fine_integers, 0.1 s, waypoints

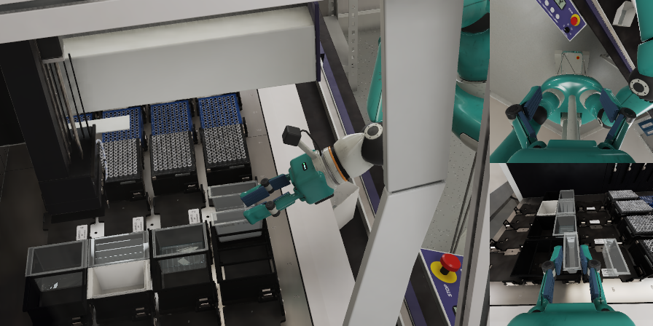R 786 -235 92, 65 -64 -41, -71 -71 -1, 31. L 371 19 311, 0 0 -100, 0 -100 0, 96. Camera 1524 421 1014, -57 -51 -64, -61 79 -8
78580,-23512,9247,21607,-8963,14032,3106,37138,1863,31061,31395,-3,3,9600

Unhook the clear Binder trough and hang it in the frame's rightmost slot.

78589,-23448,7277,21608,-8968,14077,2852,37108,1871,31072,31395,-3,14,9600
